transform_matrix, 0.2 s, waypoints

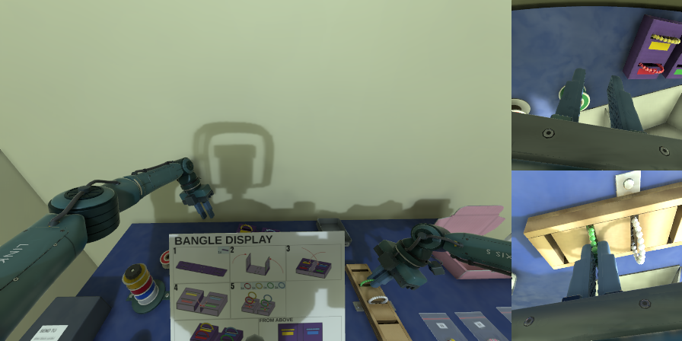R 389 -358 52, -2 37 -93, -100 -3 1, 5. L 603 185 113, -16 -33 -93, -20 -91 36, 26. Base. Camera 119 0 602, 86 0 -51, 0 -100 0
right matrix: 0.027 -0.999 -0.023 0.389 -0.929 -0.034 0.369 -0.358 -0.370 0.011 -0.929 0.052; gripper: 0.005
left matrix: 0.966 -0.203 -0.160 0.603 -0.246 -0.912 -0.327 0.185 -0.079 0.356 -0.931 0.113; gripper: 0.026
base: 0.000 0.000 0.000

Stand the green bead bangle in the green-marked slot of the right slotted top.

right matrix: 0.028 -0.999 -0.022 0.389 -0.929 -0.034 0.369 -0.358 -0.370 0.010 -0.929 0.065; gripper: 0.000
